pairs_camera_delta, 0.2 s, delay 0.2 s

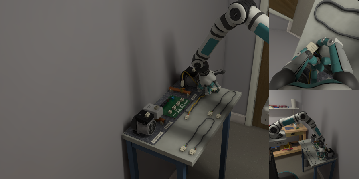R 472 -1 1837, 47 64 61, -78 63 -5, 39, tips 0 28 100, 27 -8 146, 16 22 108, -16 22 108, -26 -11 146. Base. Camera 1010, -9 -85 -52

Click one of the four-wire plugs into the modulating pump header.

position x=+5 y=+10 z=-12 rotation rx=-0.3 ry=+0.2 rz=-0.1 thumb thumb_x=+0 thumb_y=+0 thumb_z=+0 index index_x=+0 index_y=+0 index_z=+0 middle middle_x=+0 middle_y=+0 middle_z=+1 ring ring_x=+0 ring_y=+0 ring_z=+1 little little_x=-3 little_y=+10 little_z=+1 | base forward=+0 left=+0 turn_left=+0.0
